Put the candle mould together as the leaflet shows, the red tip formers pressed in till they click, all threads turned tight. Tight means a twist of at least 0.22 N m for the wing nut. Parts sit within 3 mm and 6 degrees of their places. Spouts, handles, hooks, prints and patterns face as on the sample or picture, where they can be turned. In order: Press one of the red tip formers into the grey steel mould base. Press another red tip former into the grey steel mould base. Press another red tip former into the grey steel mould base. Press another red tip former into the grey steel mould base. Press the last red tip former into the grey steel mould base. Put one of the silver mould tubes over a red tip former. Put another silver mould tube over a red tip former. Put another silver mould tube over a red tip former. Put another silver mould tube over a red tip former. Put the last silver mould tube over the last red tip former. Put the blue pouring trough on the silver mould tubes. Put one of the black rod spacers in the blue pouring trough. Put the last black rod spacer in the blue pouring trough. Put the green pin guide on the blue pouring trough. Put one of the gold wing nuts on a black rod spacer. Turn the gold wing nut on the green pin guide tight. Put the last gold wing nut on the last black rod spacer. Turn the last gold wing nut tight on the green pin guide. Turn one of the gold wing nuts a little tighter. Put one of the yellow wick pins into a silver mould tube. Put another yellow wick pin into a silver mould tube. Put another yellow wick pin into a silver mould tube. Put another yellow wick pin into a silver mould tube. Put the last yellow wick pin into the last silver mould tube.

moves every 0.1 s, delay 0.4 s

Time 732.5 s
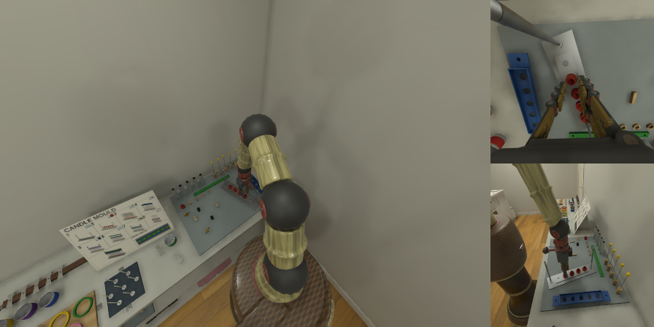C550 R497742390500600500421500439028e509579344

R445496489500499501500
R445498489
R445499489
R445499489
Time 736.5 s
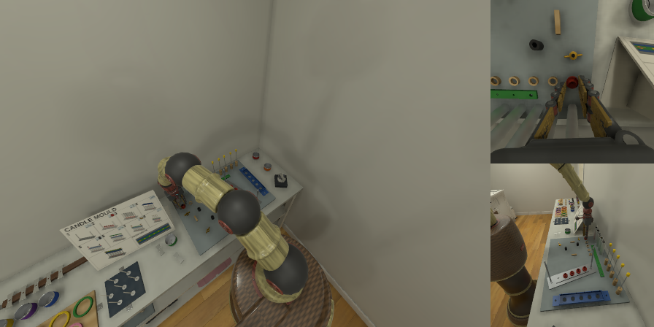C550 R396749372501600500423501436028e453602327

hold
R501499500500500500483
R501500500
hold
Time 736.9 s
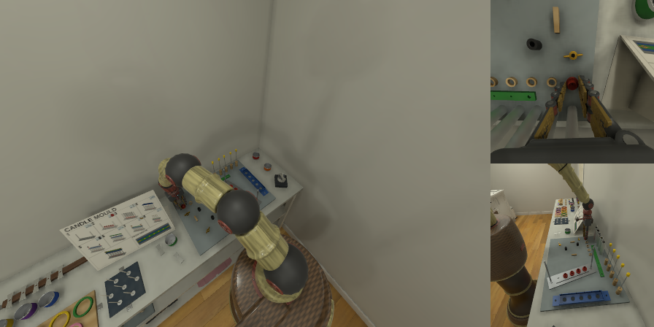C550 R396751372500600501423501436028e453604327

R502498499
hold
hold
hold
hold
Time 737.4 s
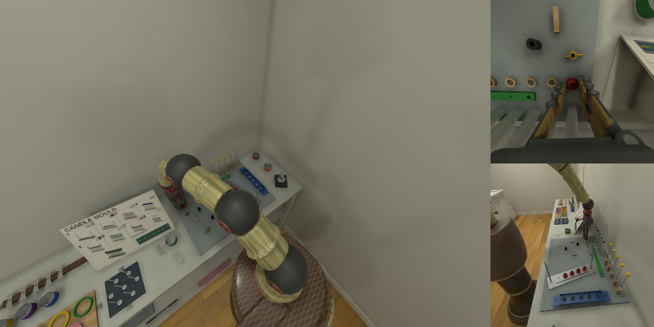C550 R396751372501600501423501436028e453604327

hold
hold
R501494500
R502488500
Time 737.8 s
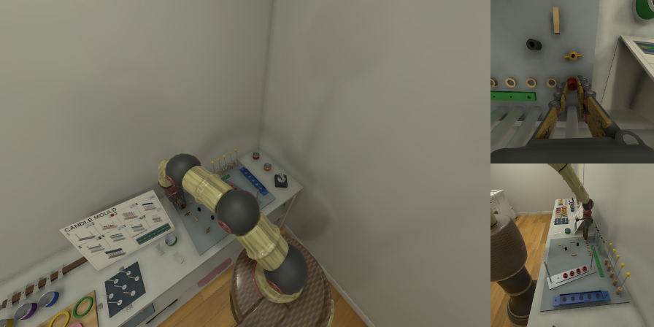C550 R396751372501600501423501436019e453604327

R507480500
R515477501
R529478503
R542484504499499500500
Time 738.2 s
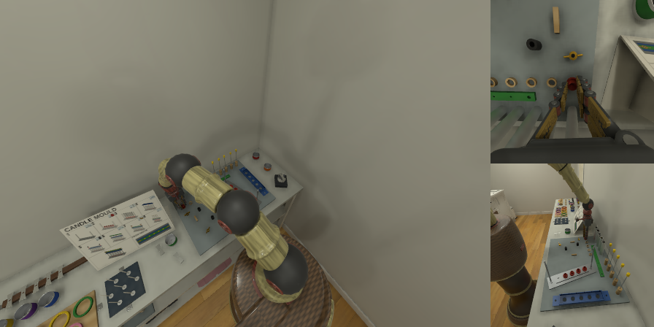C550 R396751372501600501423501436019e453604327

R552491504
R556495506
R558497506
R558497505
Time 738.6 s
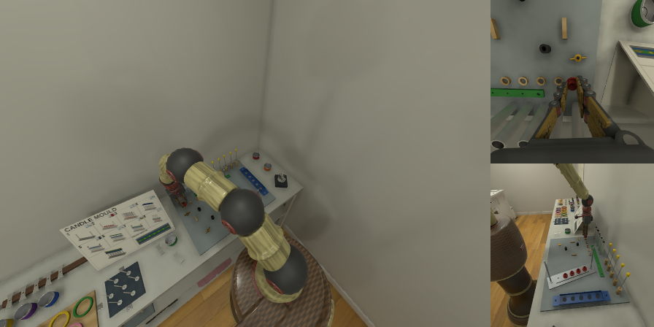C550 R402743373500600501423501436019e458596327

R558497505500499499500
R558497505
R558497506
R558497505
